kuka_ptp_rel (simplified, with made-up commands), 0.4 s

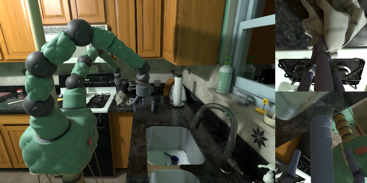R joints -26 24 26 86 -21 55 40, 493 24 483, 0 1 -100, 0 -100 -1, 102. L joints 69 29 5 81 -9 39 -44, 243 769 364, 6 12 -99, 34 -93 -10, 5. Torso joints 381. Camera 483 -767 842, -3 95 -30, 100 2 -2

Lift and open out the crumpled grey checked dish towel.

R: PTP_REL {A1 3.09, A2 -6.12, A3 3.02, A4 7.41, A5 10.61, A6 -13.41, A7 -12.94}
L: PTP_REL {A1 -2.16, A2 -14.45, A3 0.74, A4 11.39, A5 0.92, A6 -4.40, A7 -2.02}
L: GRIP(0.0)
